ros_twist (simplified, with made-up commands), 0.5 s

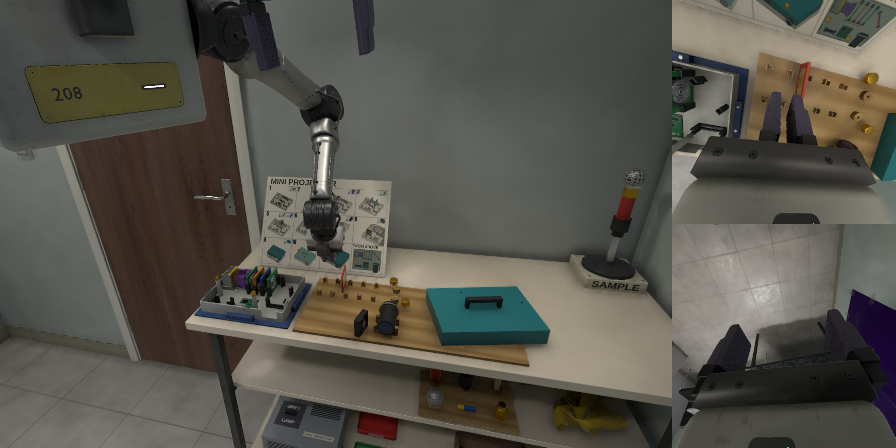R 437 51 651, 6 14 -99, 91 40 11, 94. L 119 440 134, -20 39 -90, 89 45 0, 11. Base. Camera 702 -264 640, -56 72 -41, 80 60 -4

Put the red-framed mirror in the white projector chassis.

right_twist: {linear: {x: 0.000, y: 0.000, z: 0.000}, angular: {x: 0.00, y: 0.00, z: 0.00}}
right_gripper: {position: 0.094}
left_twist: {linear: {x: 0.037, y: 0.057, z: -0.054}, angular: {x: 0.00, y: 0.00, z: 0.03}}
left_gripper: {position: 0.011}
cmd_vel: {linear: {x: 0.000, y: 0.000}, angular: {z: 0.000}}
